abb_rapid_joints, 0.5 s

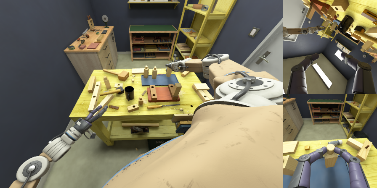R joints 60 66 -90 52 -7 -24 -156, 507 -775 1050, 61 -62 -50, -71 -70 0, 15, tips 0 -14 145, 0 17 146. L joints 28 15 -48 83 -27 13 -27, 431 -76 1100, 31 -95 0, 77 25 -59, 60, tips 0 38 146, 0 -38 146. Torso joints 664. Base. Head -40 48. Camera 76 -54 1531, 51 -43 -74, -64 -77 0
T_ROB_R: MoveAbsJ [59.6,66.1,-89.6,52.1,-7.4,-24.1,-155.9], vmax, fine, tool0;
T_ROB_R: g_MoveTo 14.5;
T_ROB_R: Set_thumb [0.0,-14.2,145.4];
T_ROB_R: Set_index [0.0,17.0,146.4];
T_ROB_L: MoveAbsJ [28.0,15.4,-47.7,82.7,-26.9,13.3,-26.6], vmax, fine, tool0;
T_ROB_L: g_MoveTo 59.7;
T_ROB_L: Set_thumb [0.0,38.5,145.9];
T_ROB_L: Set_index [0.0,-37.9,146.4];
Set_torso [663.7];
Set_base [0.0,0.0,0.0];
Set_head [-39.9,47.9];

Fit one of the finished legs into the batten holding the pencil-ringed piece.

T_ROB_R: MoveAbsJ [58.2,65.5,-87.9,51.1,-7.1,-23.9,-156.8], vmax, fine, tool0;
T_ROB_R: g_MoveTo 0.0;
T_ROB_R: Set_thumb [0.0,11.0,131.6];
T_ROB_R: Set_index [0.0,-21.1,124.4];
T_ROB_L: MoveAbsJ [27.7,13.4,-50.2,73.1,-25.4,20.3,-31.3], vmax, fine, tool0;
T_ROB_L: g_MoveTo 59.9;
T_ROB_L: Set_thumb [0.0,38.4,145.9];
T_ROB_L: Set_index [0.0,-38.1,146.4];
Set_torso [704.3];
Set_base [0.0,0.1,0.0];
